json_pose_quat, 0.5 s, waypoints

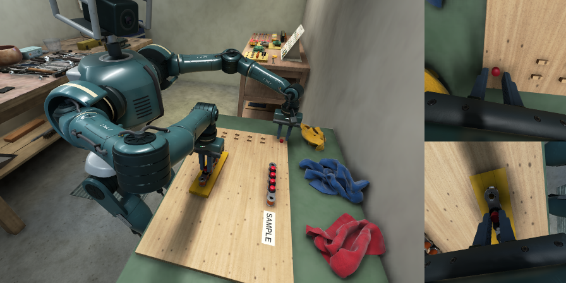R 343 -84 934, 0 0 -100, -99 10 0, 15. L 611 234 895, 0 0 -100, -99 10 0, 26. Base. Camera 492 -609 1444, -19 78 -59, 97 24 1
{"right": {"position": [0.343, -0.084, 0.934], "rotation": [0.000, -0.670, 0.742, 0.000], "gripper": 0.015}, "left": {"position": [0.611, 0.234, 0.895], "rotation": [0.000, -0.670, 0.743, 0.001], "gripper": 0.026}, "base": [0.000, 0.000, 0.000]}

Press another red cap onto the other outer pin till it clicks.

{"right": {"position": [0.343, -0.084, 0.926], "gripper": 0.000}, "left": {"rotation": [-0.001, -0.671, 0.741, 0.003]}, "base": [0.001, 0.000, -0.001]}
